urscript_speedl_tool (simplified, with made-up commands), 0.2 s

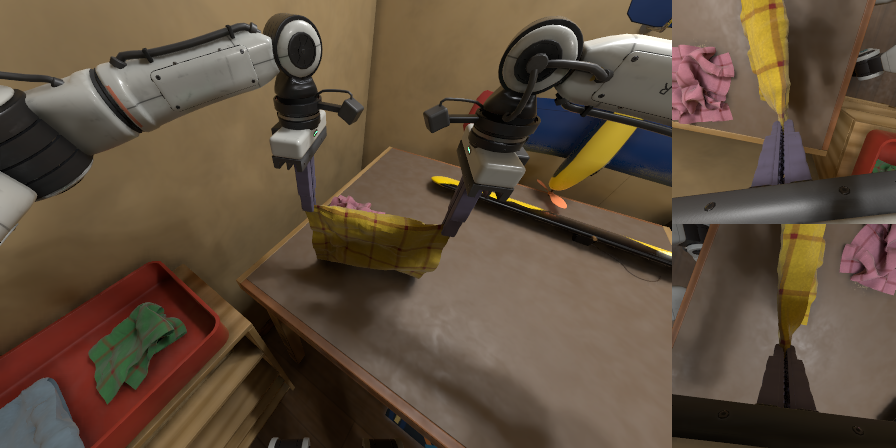R 212 300 291, 1 100 1, 25 -1 97, 2. L -57 300 360, -1 100 1, -25 1 -97, 3. Base. Head 0 45. Camera 1306, 0 71 71, 100 0 0

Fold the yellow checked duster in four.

right: speedl(in_tool([0.000, -0.125, 0.088, 0.00, 0.00, 0.00]), a=5)
right: rq_move(249)
left: speedl(in_tool([0.001, 0.126, 0.087, 0.00, 0.00, 0.00]), a=5)
left: rq_move(246)
set_base([0.000, 0.000, 0.00])
set_head([0.00, 0.00])
